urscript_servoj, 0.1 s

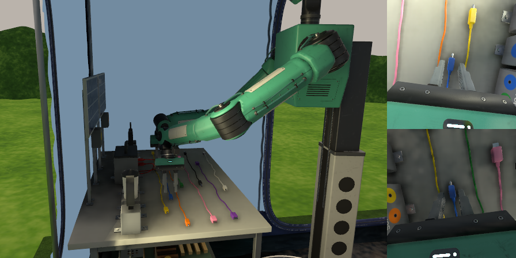R joints 39 15 -41 62 13 -93 104, 688 -270 41, 8 -37 -92, -98 -20 0, 28. L joints 56 21 -86 72 -127 93 -22, 593 171 36, -8 36 -93, 98 21 0, 28. Torso joints 800. Base. Camera 486 1308 509, 2 -98 -20, -100 -2 2
servoj([0.6885, 0.2649, -0.7146, 1.0803, 0.2234, -1.6157, 1.8217]) # right
rq_move(191) # right
servoj([0.9817, 0.3607, -1.5027, 1.2598, -2.2125, 1.6240, -0.3894]) # left
rq_move(191) # left
set_torso([0.800])
set_base([0.000, 0.000, 0.0000])

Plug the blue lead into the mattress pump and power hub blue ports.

servoj([0.6820, 0.2565, -0.7189, 1.0459, 0.2171, -1.5793, 1.8246]) # right
servoj([0.9680, 0.3501, -1.5100, 1.2300, -2.2236, 1.5978, -0.3959]) # left
set_base([0.000, 0.000, 0.0002])
